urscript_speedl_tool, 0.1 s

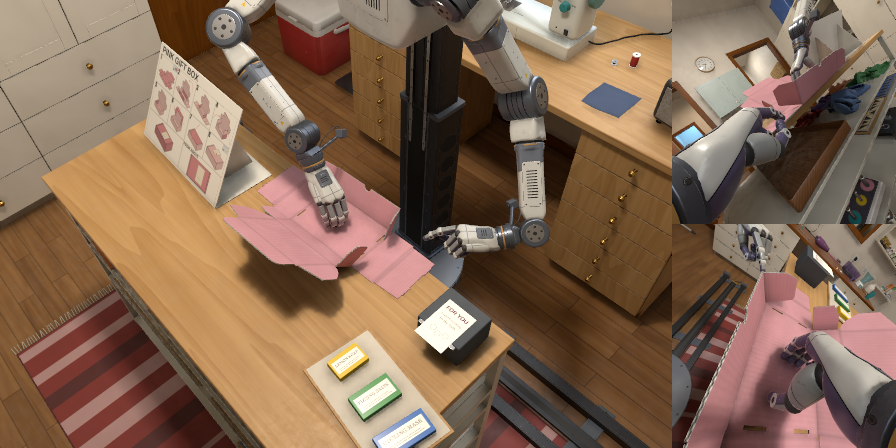R -93 1235 1078, 0 100 0, 51 0 -86, 56, tips 15 12 124, 21 82 125, 4 82 125, -13 83 122, -28 84 109. L 189 1273 959, -65 76 0, 76 65 0, 0, tips 33 -78 94, 29 -109 121, 5 -40 64, -10 -38 59, -22 -37 55. Base. Camera 2092, -6 77 64, 100 7 0

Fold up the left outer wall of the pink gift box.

speedl(in_tool([0.000, 0.000, 0.000, 0.00, 0.00, 0.00]), a=5) # right
rq_move(115) # right
set_thumb([0.000, 0.000, 0.000]) # right
set_index([0.000, 0.000, 0.000]) # right
set_middle([0.000, 0.000, 0.000]) # right
set_ring([0.000, 0.000, 0.000]) # right
set_little([0.000, 0.000, 0.000]) # right
speedl(in_tool([0.000, 0.055, 0.085, 0.00, 0.00, 0.00]), a=5) # left
rq_move(255) # left
set_thumb([0.000, 0.000, 0.000]) # left
set_index([0.000, 0.000, 0.000]) # left
set_middle([0.000, 0.000, 0.000]) # left
set_ring([0.000, 0.000, 0.000]) # left
set_little([0.000, 0.000, 0.000]) # left
set_base([0.000, 0.000, 0.00])
